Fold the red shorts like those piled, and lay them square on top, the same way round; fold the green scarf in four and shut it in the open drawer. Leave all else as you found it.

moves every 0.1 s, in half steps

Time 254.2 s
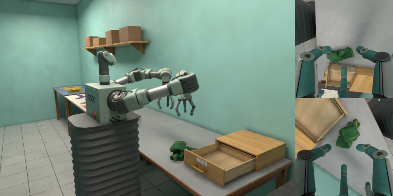C512 R556599596506600503422503562073t500455647i538522647m462522647e544540526 L529599643500600500528500596073t500545647i539478647m461478647e472543690

B501464500
B500468500
B500472500
B500477500
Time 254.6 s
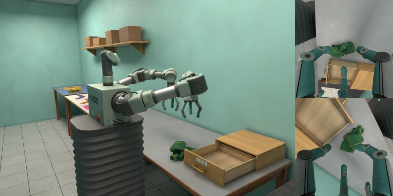C512 R562599586506600503422503562073t500455647i538522647m462522647e551540514 L535599634500600500528500596073t500545647i539478647m461478647e480543678

B500481500
B500486500
B500490500
hold
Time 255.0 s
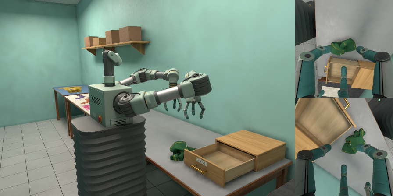C512 R565599580506600504422503562073t500455647i538522647m462522647e555540509 L539599628500600500528500596073t500545647i539478647m461478647e483543673

hold
hold
hold
hold
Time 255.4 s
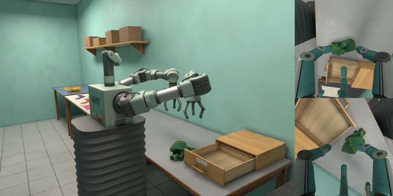C512 R565599581506600503422503562073t500455647i538522647m462522647e555540508 L538599628501600500528500596073t500545647i539478647m461478647e483543672

hold
R500506502502496504500t500501500 L494500504
R501514508504490506500i499499500m501499500 L491500513
R503528514509480511500t500505499i494497499m506497499 L486504523
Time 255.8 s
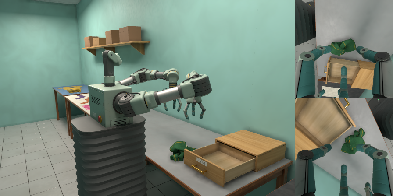C512 R565600580505600504421501561072t500456647i538522647m462522647e555541508 L538599628500600500528500596073t500545647i539478647m461478647e483543673

R506538520511474515500t500503500i498499500m502499500 L482506531
R508546519513470519500t500506499i493496499m507496499 L481506536
R510548521514468521500t500501500i499500500m500500501 L479508536
R510550521514466521500 L479508536
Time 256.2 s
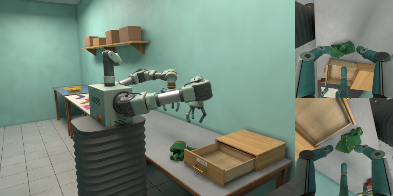C512 R567607584493599511412488546062t500461646i533519646m467519646e557547508 L536601634501600500528500596073t500545647i539478647m461478647e480544677

R510550521514466521500t500500501i500499500m500500501 L479508536
R508550521516466521500i500500501m500499500 L479506538
R508550523516466521500t500502500i499499500m502499499 L479506538
R508552523516468521500t500504499i495497499m506497498 L479506538
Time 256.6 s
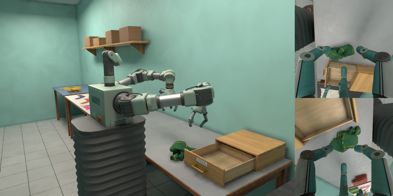C512 R568615588479596516407475528061t500461647i533519647m467519647e558554510 L533602640501600500528500596073t500545647i539478647m461478647e476545681

R510552523514468521500t500503500i498499500m502499500 L479508536
R510552521514468521500t500505499i494496499m506496499 L479508536
R510550521515466519500t500502501i500500501m500500501 L479508536
R508550521515466519500t500504499i495497499m505497499 L479508538
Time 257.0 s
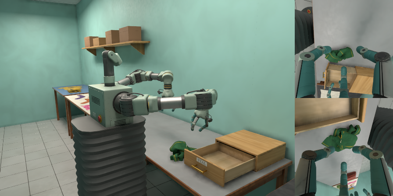C512 R570624591465592518408463510052t500466646i529517646m471517646e560561516 L530604645501600500528500596073t500545647i539478647m461478647e472546685

R508552523516466521500t500499500i500500501m499501500 L479508536
R508552523514466521500t500501500 L479508538
R510552523514468521500t500499501i500500501m499501501 L479508536
R510552523514468521500t500504499i495497498m505497499 L479506538
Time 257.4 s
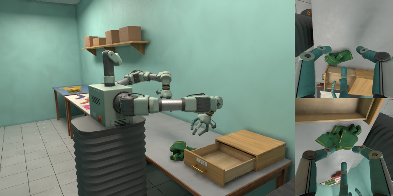C512 R571632594451586517413452490051t500466647i529516647m471517646e561568525 L528605651501600500528500596073t500545647i539478647m461478647e468547689

R510550521513468519500t500502500i499499499m502499500 L479506536
R506544520513472517500t500505499i494497498m505497499 L480504532
R503534516511476513500t500500501i502501501m499501501 L484504523
R499520510 L489502515
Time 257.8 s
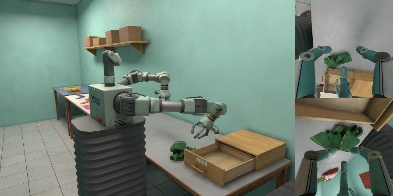C512 R573638597442580515419446476042t500470646i525514646m475515646e560574537 L526606655501600500528500596073t500545647i539478647m461478647e465548692

Ri503502501m498501501
hold
hold
hold
hold
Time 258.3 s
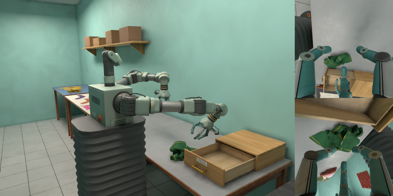C512 R573640598440579514421445472047t500468647i528516647m473516647e560575540 L525607656501600500528500596073t500545647i539478647m461478647e464548692

R498498506498506496500
R499496516493512492500
R502496528487520487500
R503496538481528483500
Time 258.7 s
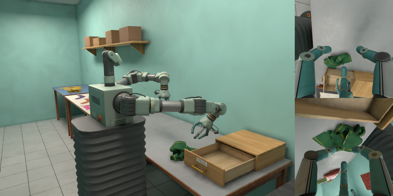C512 R574640601444582515417447480047t500468647i528516647m473516647e560575540 L525607656500600500528500596073t500545647i539478647m461478647e464548692

R503498544478532480500
R504498546476534480500
R504498546476536478500
R501498544476536478500
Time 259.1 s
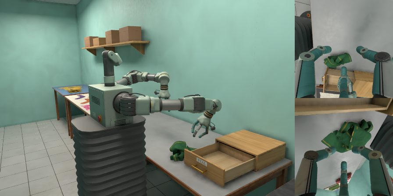C512 R575640607454588513411454499047t500468647i528516647m473516647e559573544 L525607656501600500528500596073t500545647i539478647m461478647e464548692

R501500542476536478500
R499502540478536478500
R501504536478536478500
R499506534480536477500
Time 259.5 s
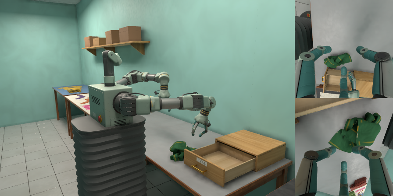C512 R576641614469595509408468524047t500468647i528516647m473516647e558570548 L525607656501600500528500596073t500545647i539478647m461478647e464548692

R498510530482536479500
R498518528486536479500
R498528528488534481500
R498536526490534479500
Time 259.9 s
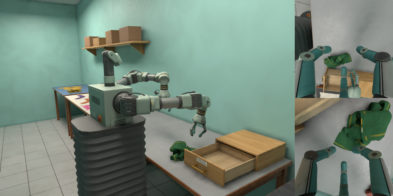C512 R577645618481598506412480543047t500468647i528516647m473516647e557570552 L525607656501600500528500596073t500545647i539478647m461478647e464548692

R498546524490534479500
R496552524490534479500
R496560520490534481500
R496562520492534481500
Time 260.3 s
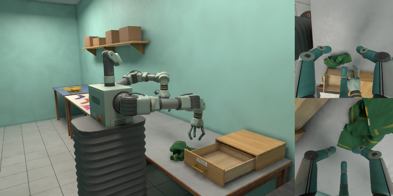C512 R577652622491600503418491557047t500468647i528516647m473516647e556573557 L525607656501600500528500596073t500545647i539478647m461478647e464548692

R497558514493528483500
R497546512495524486500
R496530506
R496514502
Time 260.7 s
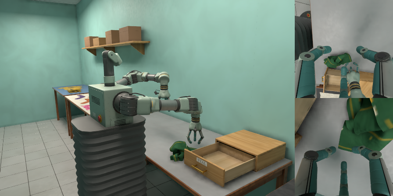C512 R577661624499600500427499568047t500468647i528516647m473516647e554578561 L525607656501600500528500596073t500545647i539478647m461478647e464548692

hold
R498498496500500498500
hold
hold
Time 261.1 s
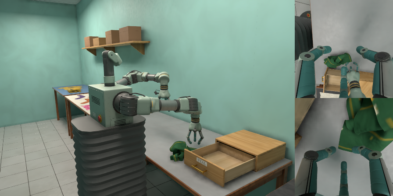C512 R577661624500600500427500569047t500468647i528516647m473516647e554578561 L525607656501600500528500596073t500545647i539478647m461478647e464548692

R498506496
R498518494
R497534492
R497542490500502500500
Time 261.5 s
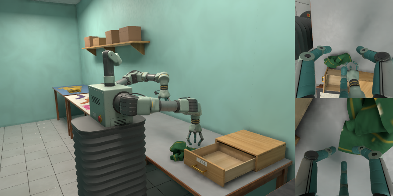C512 R577664624500600500427500569047t500468647i528516647m473516647e553580561 L525607656501600500528500596073t500545647i539478647m461478647e464548692

R499542492
R499536492
R498528494
R498522496500500498500
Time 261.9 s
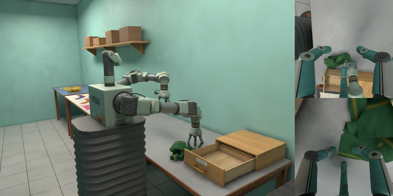C512 R577670623500600500428500569047t500468647i528516647m473516647e553584562 L525607656501600500528500596073t500545647i539478647m461478647e464548692

R498518498
R496514498
hold
R498502498
